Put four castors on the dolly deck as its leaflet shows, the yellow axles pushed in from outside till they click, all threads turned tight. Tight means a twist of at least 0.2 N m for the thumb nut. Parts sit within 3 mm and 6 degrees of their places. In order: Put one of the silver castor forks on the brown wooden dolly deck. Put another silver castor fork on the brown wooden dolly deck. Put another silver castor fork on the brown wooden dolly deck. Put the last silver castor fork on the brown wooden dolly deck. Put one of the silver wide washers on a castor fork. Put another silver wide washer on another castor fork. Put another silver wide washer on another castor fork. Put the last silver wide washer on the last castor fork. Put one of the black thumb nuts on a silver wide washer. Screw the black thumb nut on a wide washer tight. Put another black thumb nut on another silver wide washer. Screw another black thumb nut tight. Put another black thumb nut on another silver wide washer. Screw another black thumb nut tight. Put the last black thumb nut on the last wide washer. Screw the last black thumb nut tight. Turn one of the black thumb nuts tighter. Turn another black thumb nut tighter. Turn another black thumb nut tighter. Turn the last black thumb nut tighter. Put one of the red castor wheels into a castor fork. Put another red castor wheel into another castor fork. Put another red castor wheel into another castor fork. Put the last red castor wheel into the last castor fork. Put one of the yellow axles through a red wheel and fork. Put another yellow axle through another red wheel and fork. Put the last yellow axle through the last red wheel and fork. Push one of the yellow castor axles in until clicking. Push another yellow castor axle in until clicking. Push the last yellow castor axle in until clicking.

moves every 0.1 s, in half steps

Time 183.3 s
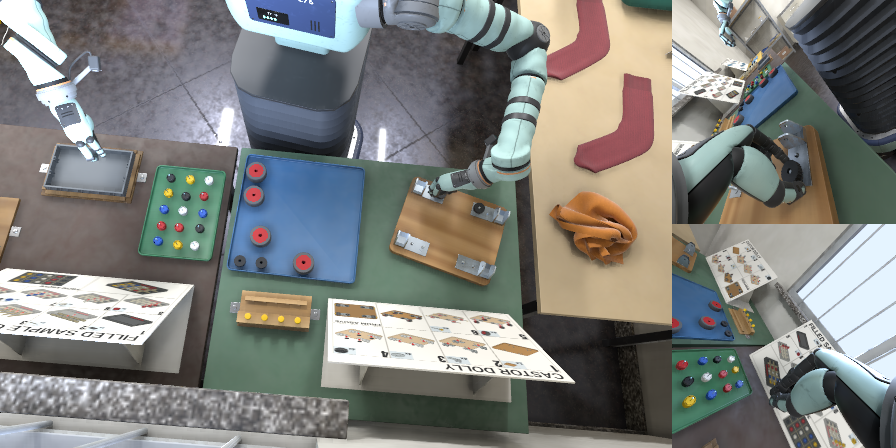C571 R395712358506598484537483409000t512534604i518542605m504541605e358659453 L580757360500600501597499526016t513481604i512440605m506464560e619706433

L499496502498398499500t500495499i501505499m500500501
L499496502497466501500t501493499i501507499m500500497
L499498502497554501500e509494461
L500498500500598500500m500500497
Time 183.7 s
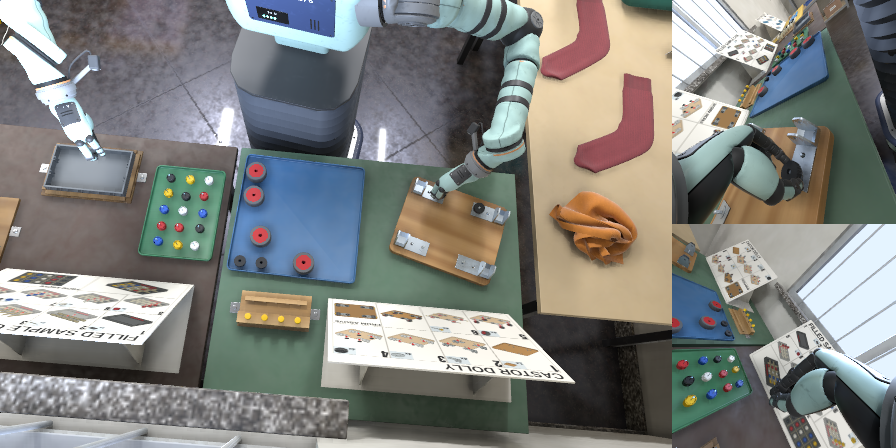C571 R394713358507598484537483409000t512534604i518542605m504541605e358659453 L579757360500600500589500546011t513477604i513443605m506464560e618707438

L500498500500608500500t500495499i501507499m500500497
L500498500500608500500t499494499e506482402
L501496503500608500500m500500497
L501496503500610500500
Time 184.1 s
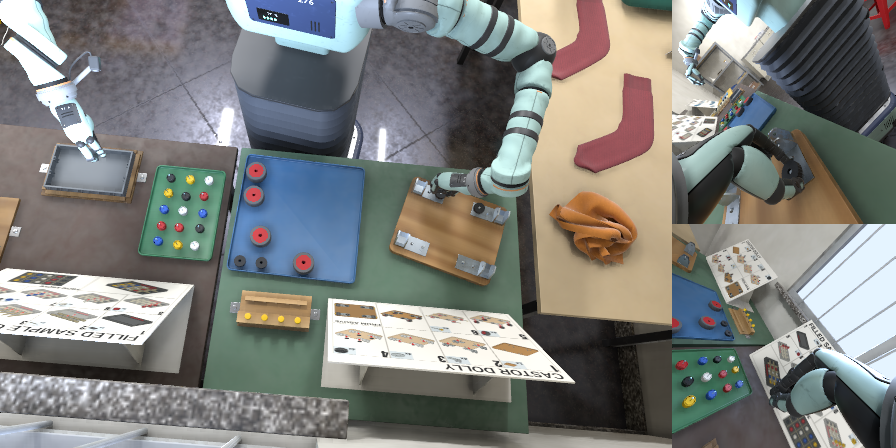C571 R395712358506598484537483409000t512534604i518542605m504541605e358659453 L580757360500600499594500466011t514477604i513443605m506464556e620702418

L499498502502610501500t499495499i501505499
L499498502501610498500t500498499i500502499m500500501e481492417
L501496503501602498500t501500500i500499500
L501496503501534498500t500501500i500499500
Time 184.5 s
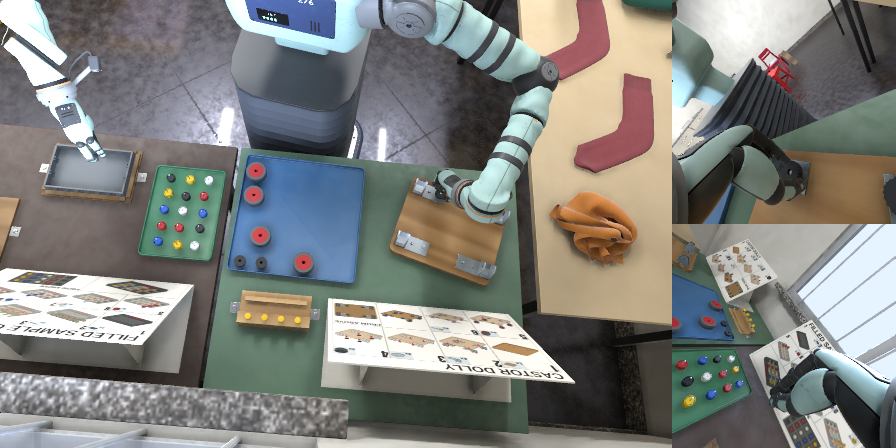C571 R395713358506599484537483409000t512534604i518542605m504541605e358659453 L580757360499600500539500408012t514478604i513443605m506464556e617699401

L499498502501446498500t500502500i500498500
L501498503500402500500i500498500e514514563
L503498503500394500500t500502500
L501498503500392500500t500501500
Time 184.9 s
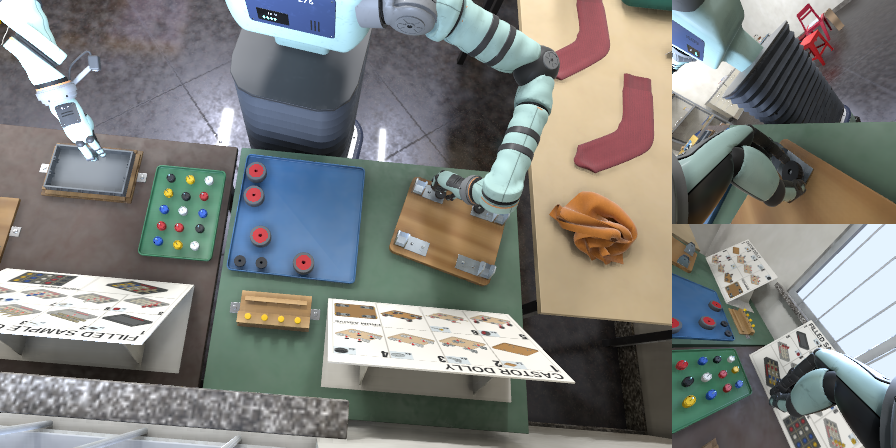C571 R395712358506598484537483409000t512534604i518542605m504541605e358658454 L580757360500600500584500445015t514480604i513441605m506464556e619701412

L499498502500390500500t499501500m500500503e506520595
L499498502500390500500t499501500m500500504
L499498502498392499500t499499500i500502500m500500505
L499498502498392499500e486518591
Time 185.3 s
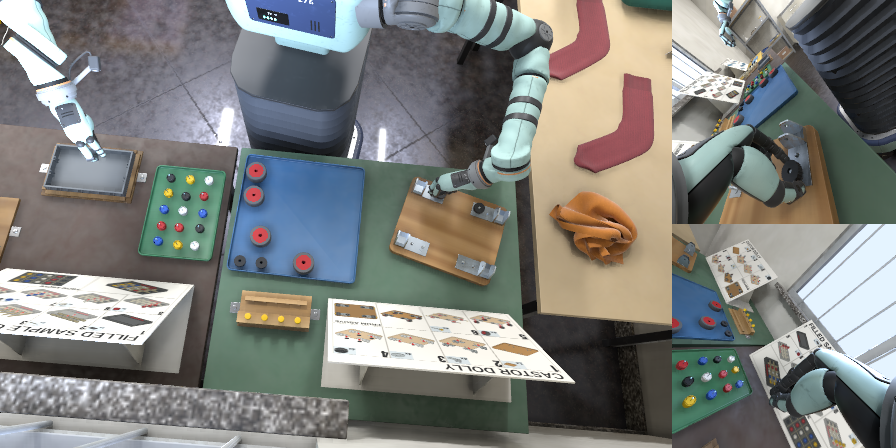C571 R395713358507598484537483409000t512534604i518542605m504541605e358659453 L580757360500600501597499525016t513481604i513440605m506464560e620704432

L501496503498394499500t500494499i501506499m500500501
L499496502497428501500t500493499i501507499m500500497
L499496502497472501500
Lt500495499i500507498
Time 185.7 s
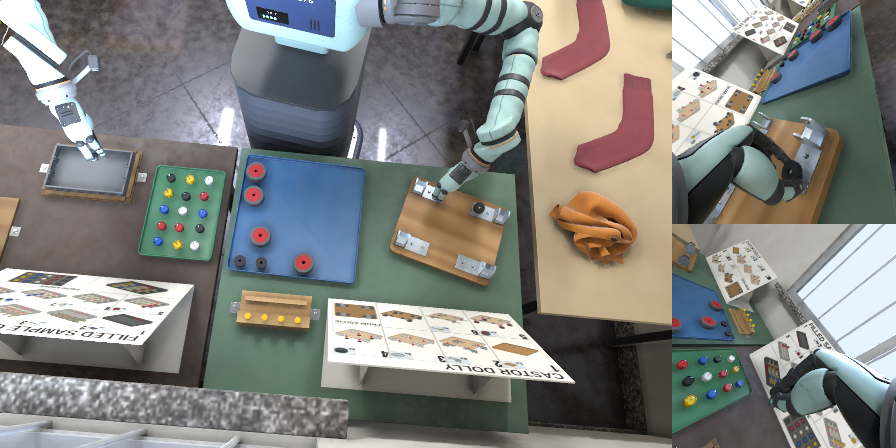C571 R395713358506598484537483409000t512534604i518542605m504541605e358659453 L580757360500600500571500571012t513477604i514442606m506464559e618706444

Lm500500497
hold
L500498500m500500497
L500498500500502500500
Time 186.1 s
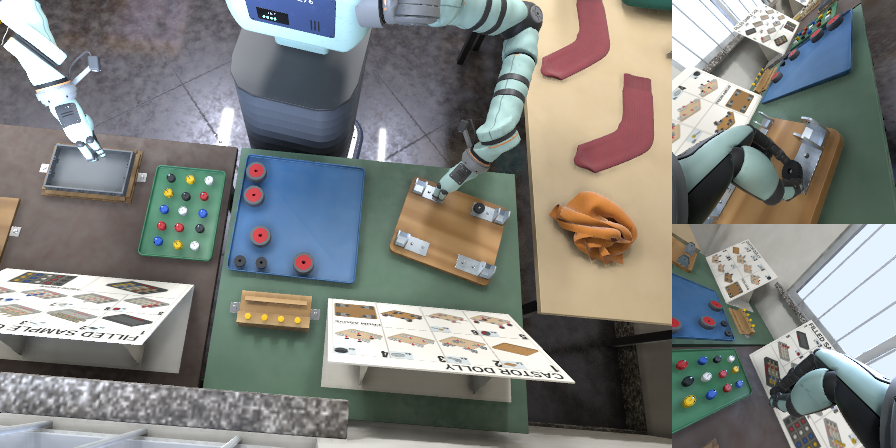C571 R395712358506598484537483409000t512534604i518542605m504541605e358659453 L579757360500600500571500571011t513477604i513443605m506464556e617706444

L500498500500536500500t500497499i500504499m500499499e506498474
L500498500500582500500i500503500
L500498500500604500500m500499501e515488418
L500498500499608502500t500495499i501504499
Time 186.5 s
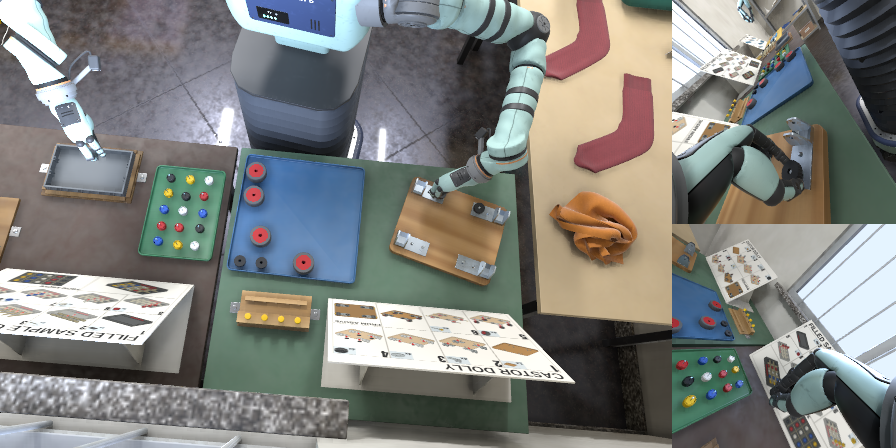C571 R395713358506598484537483409000t512534604i518542605m504541605e358659453 L579757360501600500596499528012t514477604i512443605m506463555e620704433

L500496500499610502500i501506499
L499496502500610500500t499494499m500500499
L499496502501610498500
L501496503503610499500t499495499i501505499e484490410
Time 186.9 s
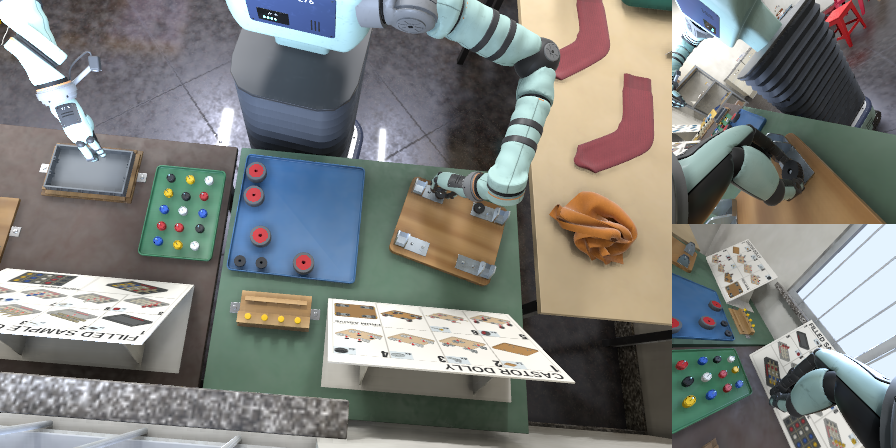C571 R395712358506598484537483409000t512534604i518542605m504541605e358659453 L579758359500600499585500447012t514477604i513444605m506463555e620700412

L501496503502608501500t499498500i500502500
L500496500500602500500t501500500i500499500m500500501
L499496502501534498500t500501500i500499500
L501496503501448498500t500502500i500499500
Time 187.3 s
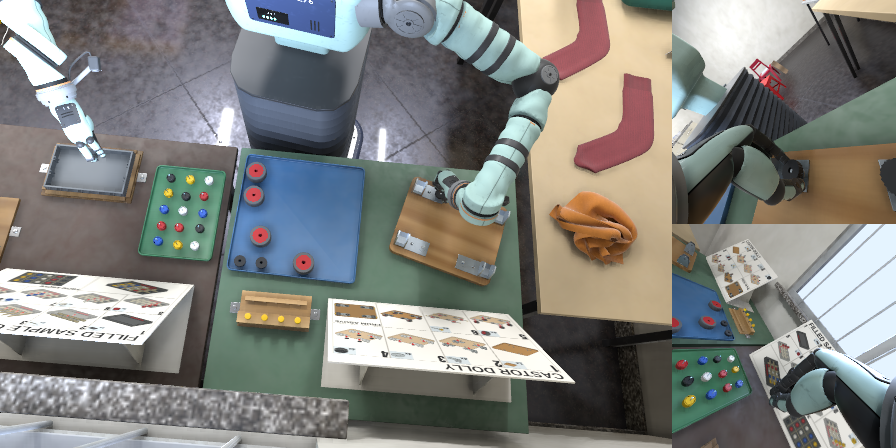C571 R395713358506598484537483409000t512534604i518542605m504541605e358658453 L579757359500600500541500409014t514478604i513442606m506463556e616699400

L503498503500404500500e516510562
L501498503500392500500i500499500
L499498502500390500500
L500498500498392499500m500500501e508518595
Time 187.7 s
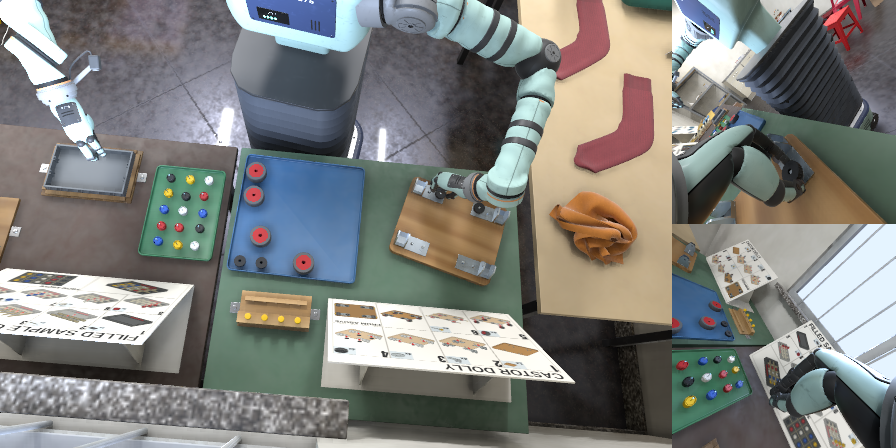C571 R395712358506598484537483409000t512534604i518542605m504541605e358658454 L579757359500600501593500464015t514480604i513441606m506463556e620700416

L499498502498392499500t499501500i500499500m500500503
L501496503499392502500t499499500i500503500m499501506
L501496503497392501500e489512593
L499498502498398499500t500494499i501507498m500500502
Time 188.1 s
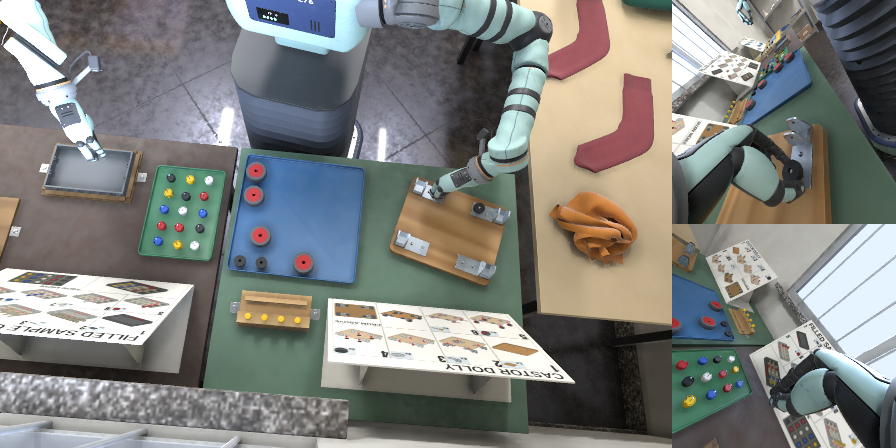C571 R395712358506598484537483409000t512534604i518542605m504541605e358659453 L580757359500600501589499545014t513479604i513442606m505464561e620703437

L499498502497466501500t500494499i501507498m500500498
L499498502499554502500t500494499i501508498e506498462
L500498500500598500500m500500497
L500498500500608500500i501507499m500500497
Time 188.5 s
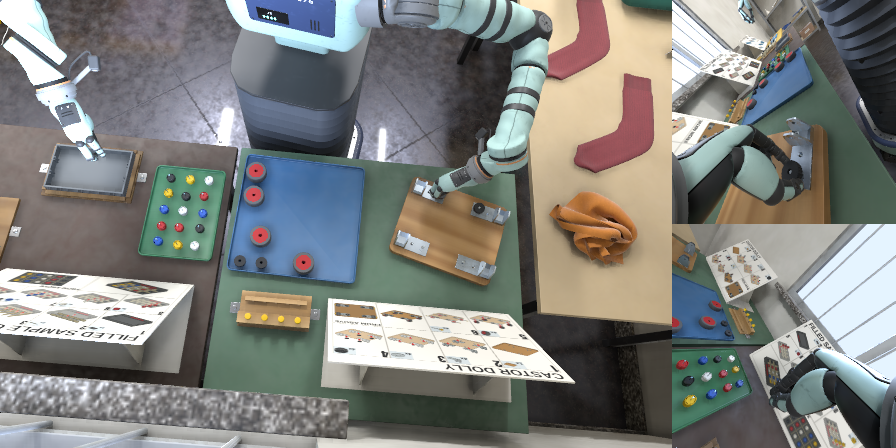C571 R395713358506598484537483409000t512534604i518542605m504541605e358659453 L579757359500600500596500527011t513478604i513444605m505464559e620702432

L499496502500608500500
L501496503500610500500m500500497
L501496503500610500500e488492405
L499496502500608500500i500505499
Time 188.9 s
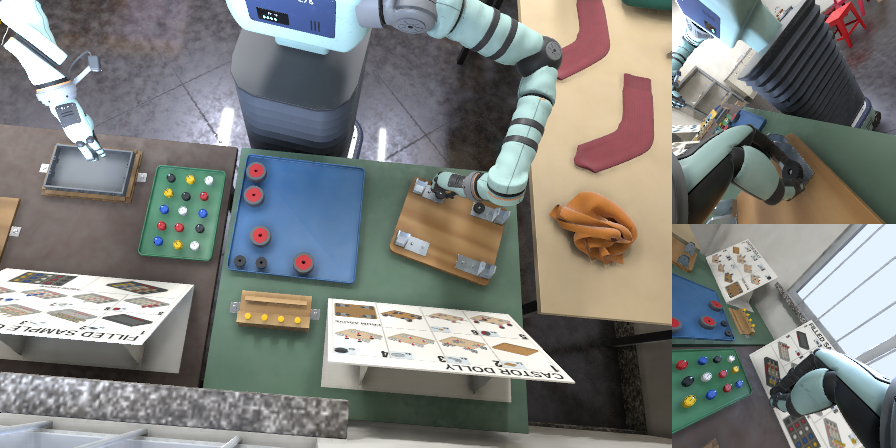C571 R395712358506598484537483409000t512534604i518542605m504541605e358659453 L579757359500600500585500447011t514478604i513444605m505464555e620699412

L502498501501608498500t500498500i500502500m500500501
L502498501501604498500t500501500i500499500
L499496502501536498500
L499496502501446498500t500503500i501499500e508506529
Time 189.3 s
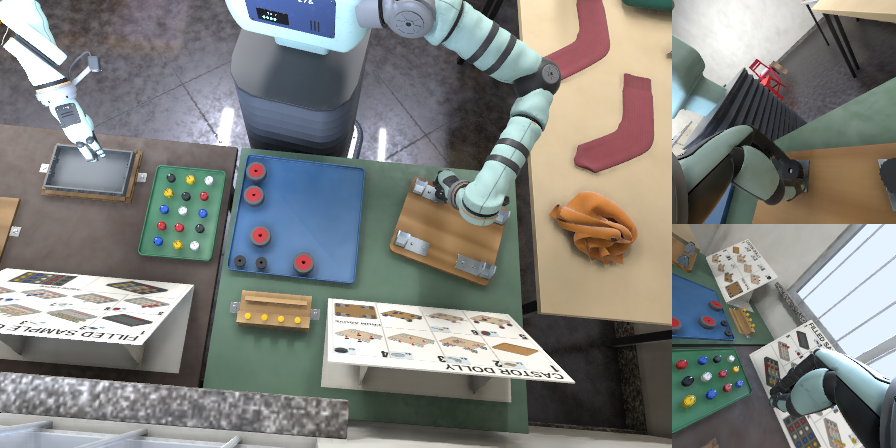C571 R395713358506598484537483409000t512534604i518542605m504541605e358659453 L579757359500600500541500409013t514479604i513442606m505464556e617698400

L503498503500402500500i501499500
L503498503500394500500i500498500
L501498503500392500500e514512585
L499498502500390500500m500500502
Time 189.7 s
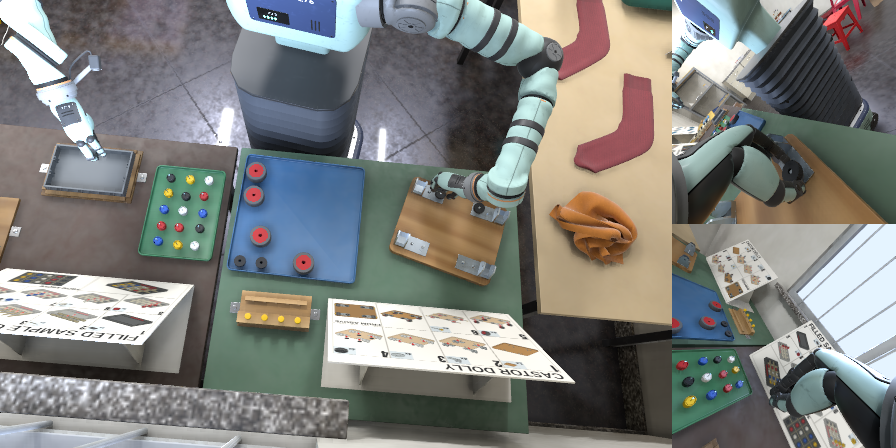C571 R395712358506598484537483409000t512534604i518542605m504541605e358659454 L580757359500600501593500464016t514480604i513440606m505464556e621699416

L499498502500392500500t499501500m500500504
L499498502498392499500t499499500i500503500m500500506
L499498502498392499500i500503499e491512593
L499496502497398501500t500494499i501507498m500500501
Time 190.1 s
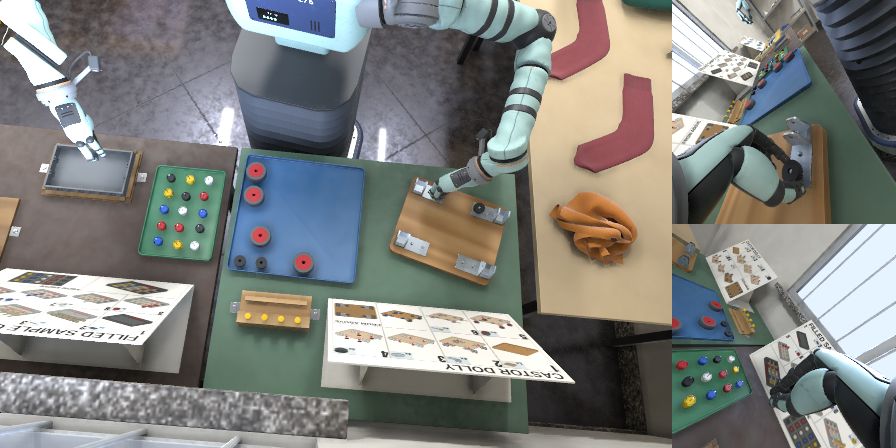C571 R395712358506598484537483409000t512534604i518542605m504541605e358659453 L580757359501600501589499545015t513480604i513442606m505464562e621701436

L499496502497466501500t500493499i501507498m500500497
L499498502497554501500m500500497e506496462
L500498500500598500500i500506499m500500497
L500498500500608500500m500500497
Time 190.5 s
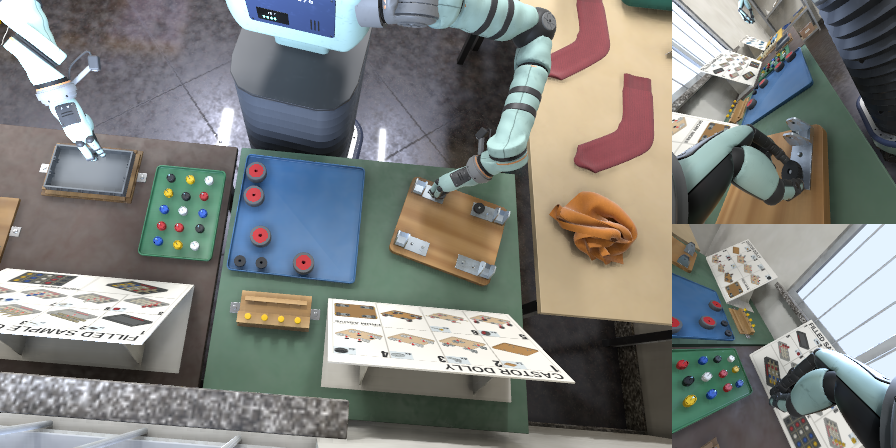C571 R395713358506598484537483409000t512534604i518542605m504541605e358659453 L579757359500600500596500527011t514477604i513443605m505464559e621700432

L499496502500608500500e499492403
L499496502500610500500t499495499i501506499m500500497
L501496503500610500500i501507499
L501496503500610500500i501506499
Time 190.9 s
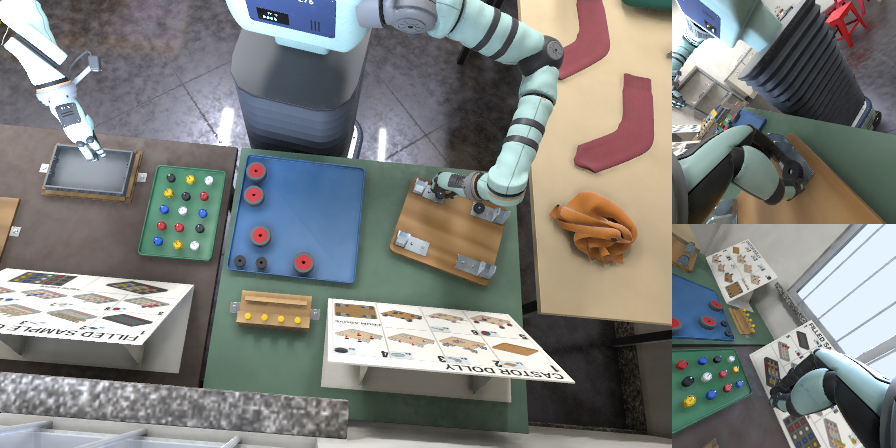C571 R395712358506598484537483409000t512534604i518542605m504541605e358659453 L579757359499600499585500447011t514478604i513444605m505464555e620698411

L499498502501610498500t500498500i500502500m500500501
L499498502501602498500t500501500i500499500
L502496501501534498500t500501500e491506479
L501496503501448498500t500502500i500498500
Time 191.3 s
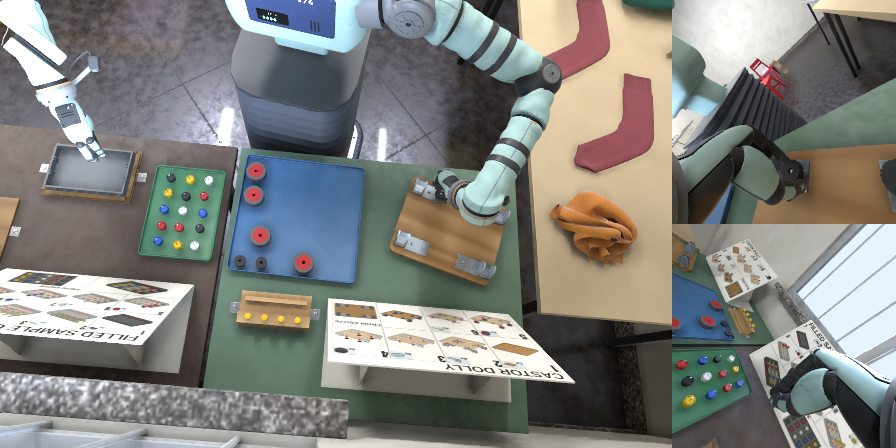C571 R395713358506598484537483409000t512534604i518542605m504541605e358659453 L579757359500600500541500409013t514479604i512442605m505464556e617697400

L500498504500404500500t500502500
L501498503500392500500
L502498501500390500500e515508583
L500498500500392500500m500500503
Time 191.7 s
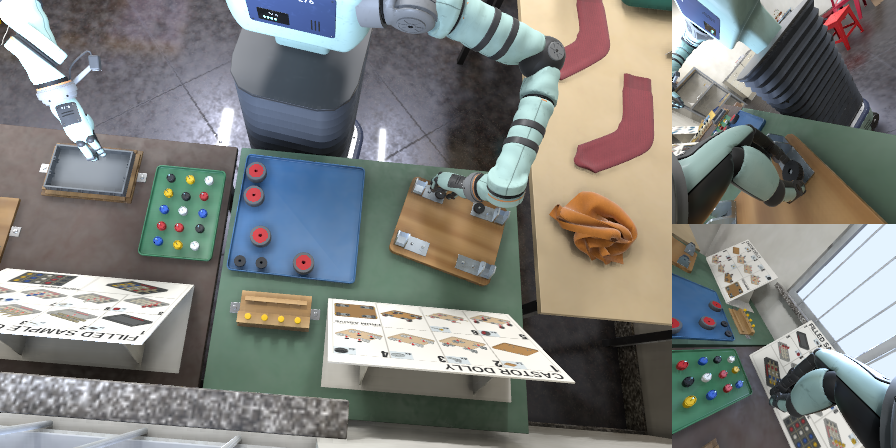C571 R395712358506598484537483409000t512534604i518542605m504541605e358659454 L579757359500600501593500464016t514480604i513441605m505464556e621698415

L499498502500392500500t499501500i500499500m500500504
L499498502498390499500t499498500i500502500m500500505e499512596
L501498503498392499500i500503500
L501496503497394501500t500494499i501507499m500499500e490504580
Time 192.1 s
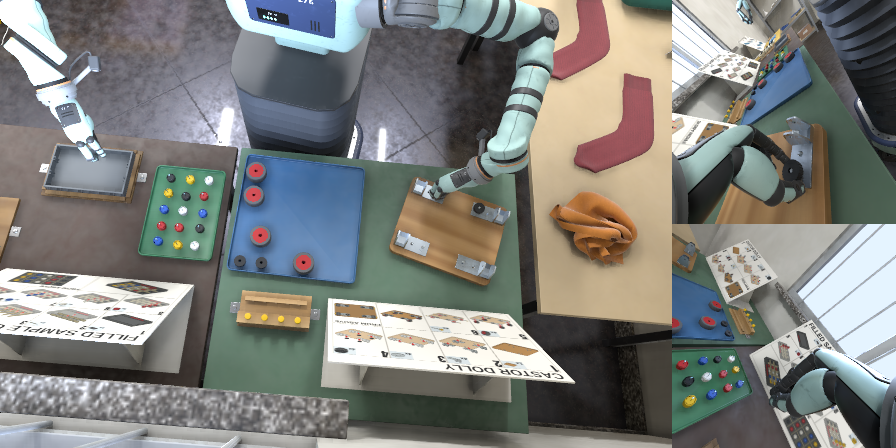C571 R395713358507598484537483409000t512534604i518542605m504541605e358659453 L580758359501600501589499545014t513479604i513442606m506464561e621699435

L497496501497428501500t500497500i500501500m500499501
L497496501497472501500i500505499
Lt501494499i501508498m500500499
Lt501496499i500505499m500500497
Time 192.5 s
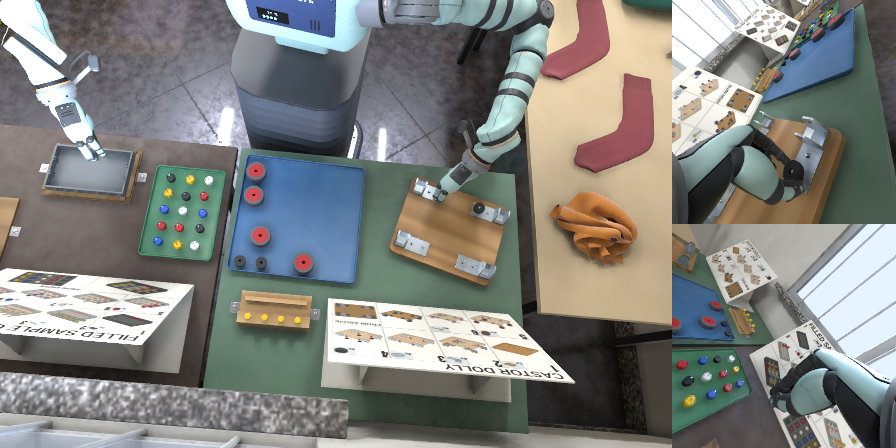C571 R395713358506598484537483409000t512534604i518542605m504541605e358659453 L580757359500600500570500571013t512478605i513444605m506463562e620699442

Lt501495499
Lm500500497
L499496504
L499498504
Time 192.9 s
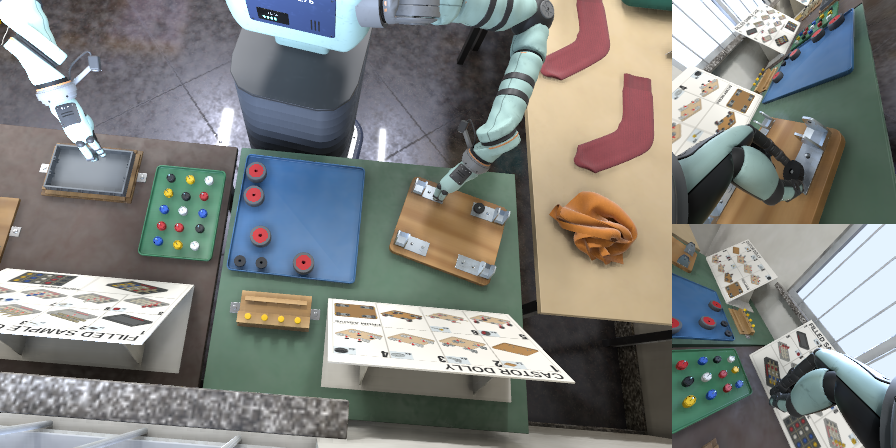C571 R395712358506598484537483409000t512534604i518542605m504541605e358659453 L579757359500600500570500571012t512478604i512443605m506463558e620699442

L499498504
hold
hold
L499498502500546500500e507494466
L499498502501592498500t503495499i501505499
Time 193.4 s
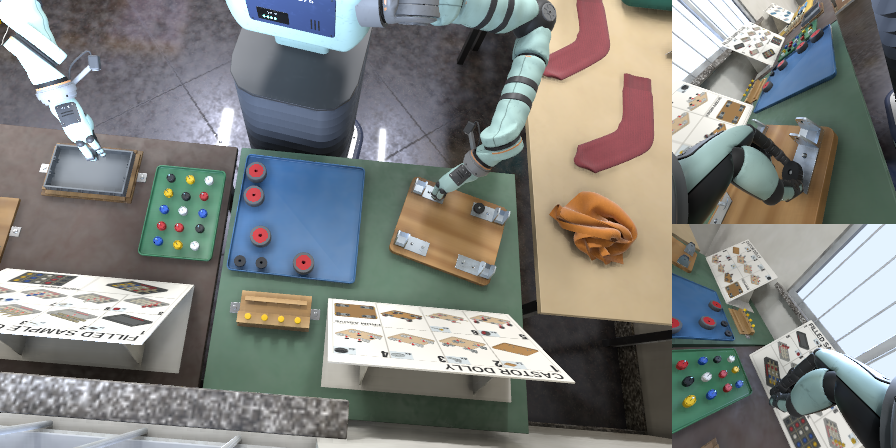C571 R395712358506598484537483409000t512534604i518542605m504541605e358659453 L579757360500600500585500552012t512478604i512443605m506463557e621699439

L499498502500608500500t503496499e509492416
L500498500499610502500t501495499
L500496500500608500500t499494499i501506499m500500499
L499496502501608498500
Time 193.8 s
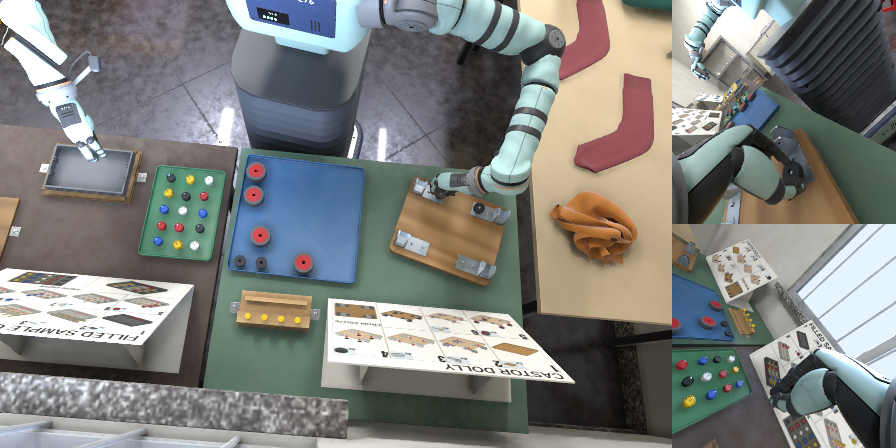C571 R395712358506598484537483409000t512534604i518542605m504541605e358659453 L579757360500600499596500472012t515478605i513444605m506463557e622697420

L499496502503610499500t498492498m500500498
L499496502502610501500t499494499i501504499e480504415
L499496502500608500500t500498500i500501500m500500501
L499496502501594498500t500501500i500499500m500500501
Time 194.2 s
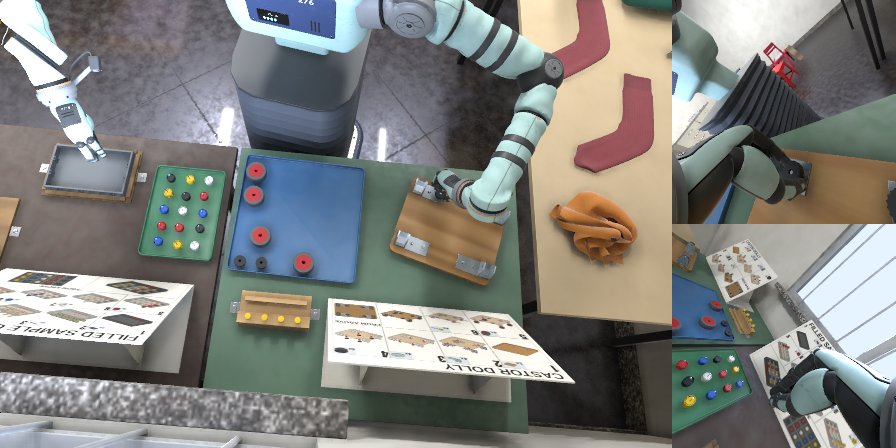C571 R395713358506599484537483409000t512534604i518542605m504541605e358659453 L579757360499600500545500411013t515479605i513444606m506463556e618697402

L501496503501516498500t500501500i500499500
L501498503501434498500t499502500i500498500e511502537
L501498503500400500500t500503500i500498500
L501498503500392500500i500498500
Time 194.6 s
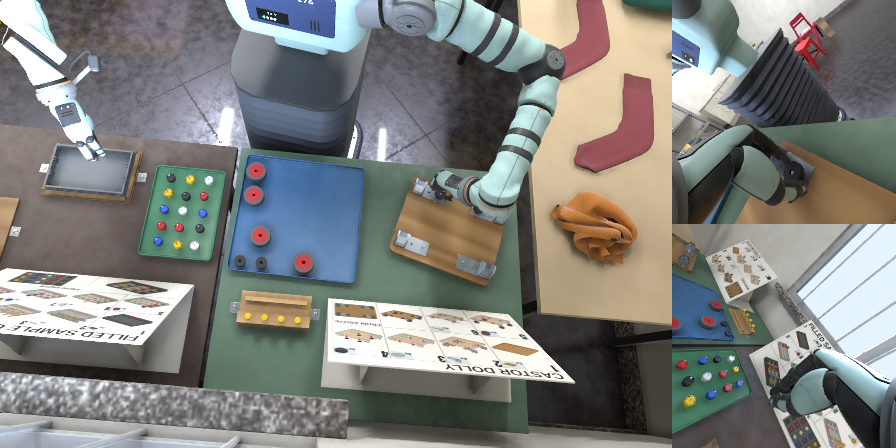C571 R395712358506598484537483409000t512534604i518542605m504541605e358658454 L579757360500600500580500440017t515481605i513441606m506463556e619696407

L501498503500390500500e516504586
L499498502498392499500t499500500i500499500m500500503
L501498503498392499500m500500504
L501498503500390500500t498496500i500504500m499500505
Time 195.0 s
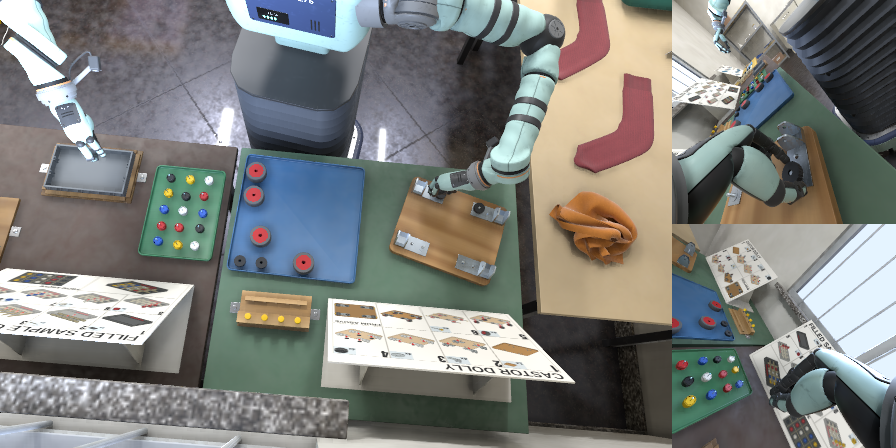C571 R395713358506598484537483409000t512534604i518542605m504541605e358659453 L579757360501600501598499520018t514482605i513440606m506463560e622696426

L501498503500390500500i500504499e494506586
L499496502497408501500t500492498i501508498m499500500
L499496502497484501500t500493498i501508498m500500497
L500498500498566499500
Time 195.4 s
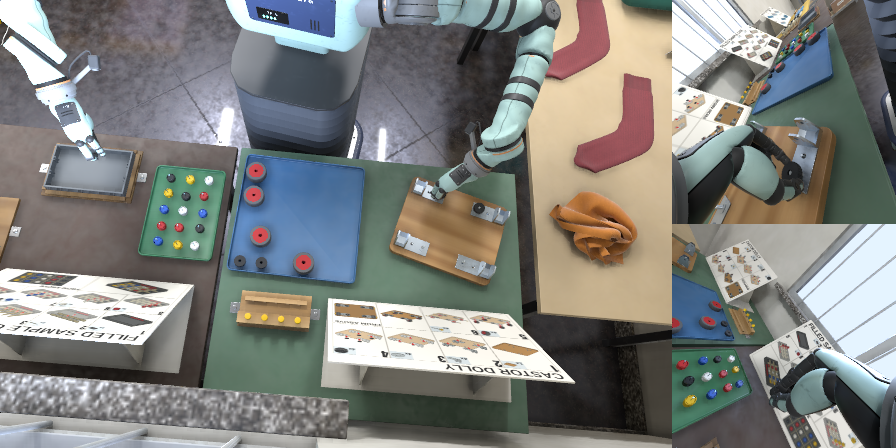C571 R395712358506598484537483409000t512534604i518542605m504541605e358659453 L579757360500600501586499551012t513477604i513443605m505463560e622696438

L500498500500600500500m501500497
L500496500499608502500m500500497
L499496502499610502500t499494499
L499496502500610500500m500500497
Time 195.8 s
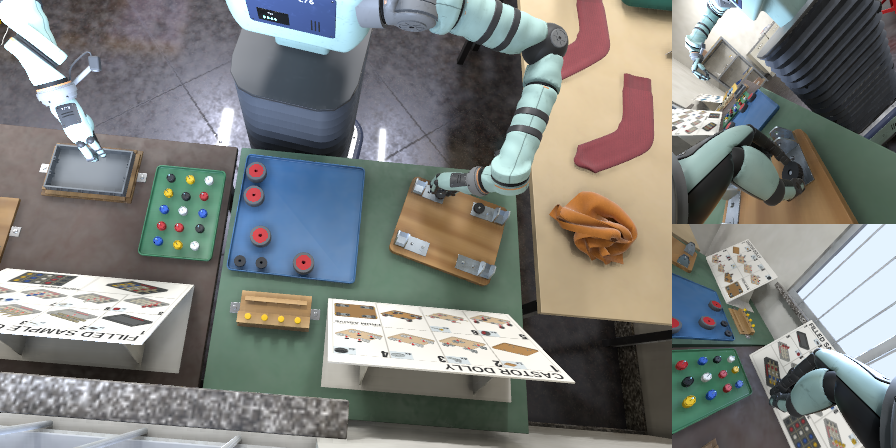C571 R395712358506598484537483409000t512534604i518542605m504541605e358659453 L579757360499600500596501472012t514478604i513445605m505463556e622695420

L499496502501608498500
L499496502501608498500t499495499i500504499
L499496502501610498500t500499500i500501500m500500501e475510426
L499496502501594498500t500501500i500499500
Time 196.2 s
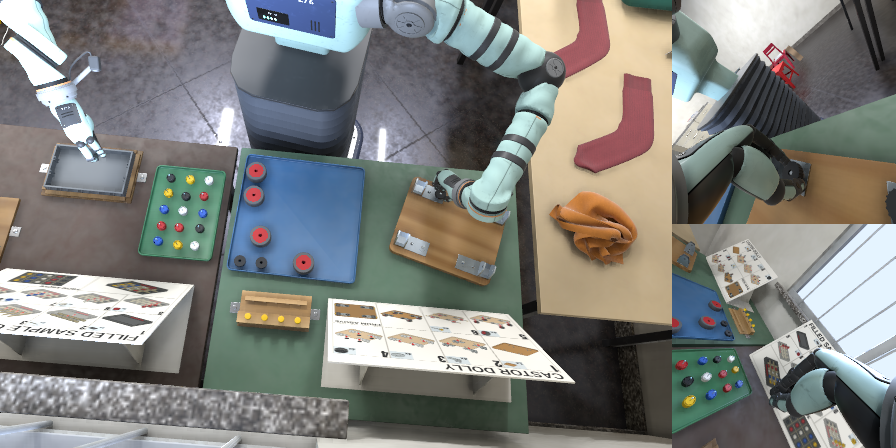C571 R395712358506598484537483409000t512534604i518542605m504541605e358659453 L579757360499600500545500411013t515479604i513444605m505463555e618695402

L499496502500516500500
L499498502501434498500t499502500i500498500
L501498503501398498500i500499500e520496559
L501498503500392500500
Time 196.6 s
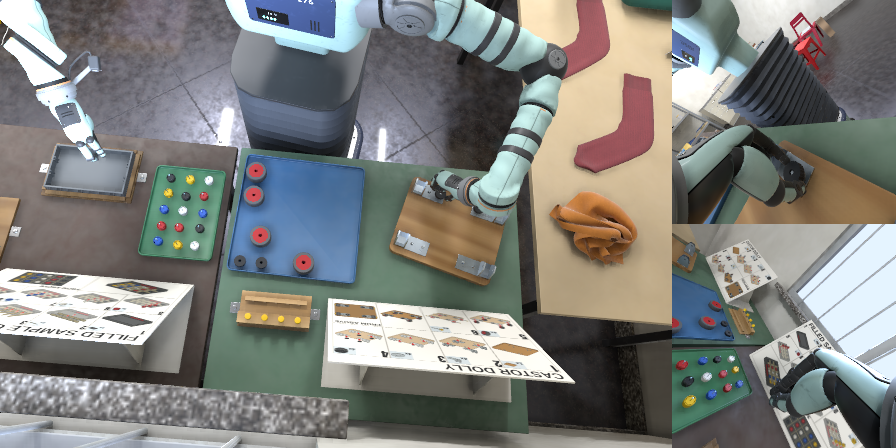C571 R395712358506598484537483409000t512534604i518542605m504541605e358658454 L579757360500600501580500440016t514481605i513442605m505463556e620695406

L501498503498392499500e518502586
L499498502498390499500i500499500m500500502
L499498502500390500500m500500504
L501496503500390500500t499497500i500502500m500500506
